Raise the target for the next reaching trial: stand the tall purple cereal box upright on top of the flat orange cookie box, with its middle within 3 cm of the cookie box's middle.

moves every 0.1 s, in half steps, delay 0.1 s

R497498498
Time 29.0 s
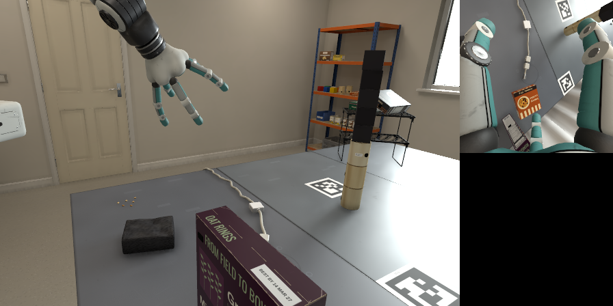C519 R473526429544573552571506430158t500410647i585472647m553573647r447573647l415472647e370417371

Ri502499499l498499499
Ri510497495l490497495
Ri519494489l481494489
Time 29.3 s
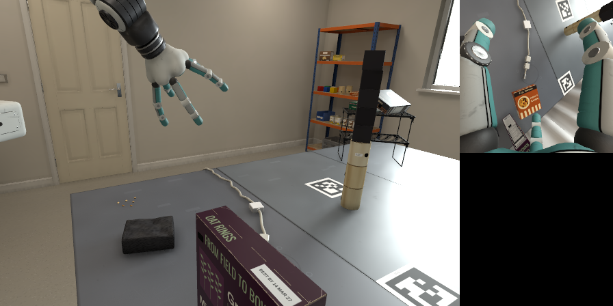C519 R473526429544573552571506430158t500410647i588471646m553573647r447573647l412471646e370417371

Ri518494489l482494489
Ri516495489l484495489
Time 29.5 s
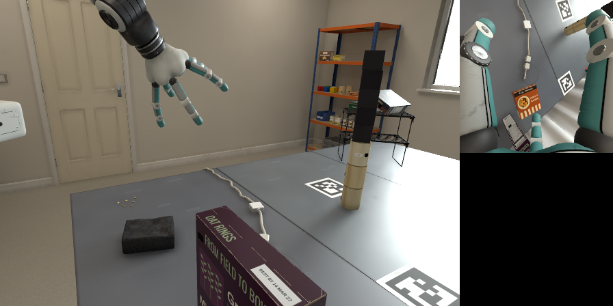C519 R473526429544573552571506430158t500410647i601467638m553573647r447573647l399467638e370417371

Ri512496491l488496491
Ri507498494l493498494
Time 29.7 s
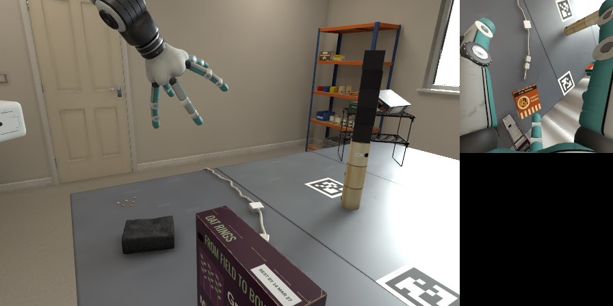C519 R473526429544573552571506430158t500410647i609465633m553573647r447573647l391465633e370417371

Ri504499496l496499496
hold
